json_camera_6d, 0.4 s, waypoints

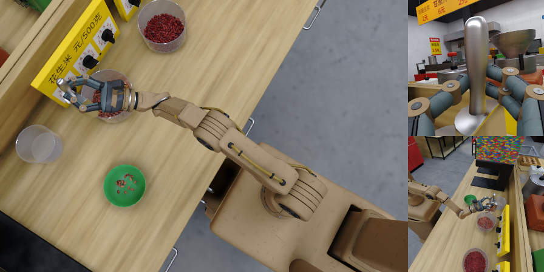R -321 -105 776, -92 -9 -38, -1 -96 27, 10, tips 0 -11 120, 10 14 122, -10 11 121. Camera 1842, 0 -19 -98
{"arm": {"position": [-0.321, -0.105, 0.776], "rotation": [0.391, -0.250, -0.886, -0.012, -0.964, 0.266], "gripper": 0.010, "thumb": [0.000, -0.011, 0.120], "index": [0.010, 0.014, 0.122], "middle": [-0.010, 0.011, 0.121]}}

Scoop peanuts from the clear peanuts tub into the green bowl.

{"arm": {"position": [-0.320, -0.105, 0.778], "rotation": [0.391, -0.250, -0.886, -0.012, -0.964, 0.267], "gripper": 0.000, "thumb": [0.000, 0.011, 0.107], "index": [0.010, -0.008, 0.110], "middle": [-0.010, -0.007, 0.111]}}
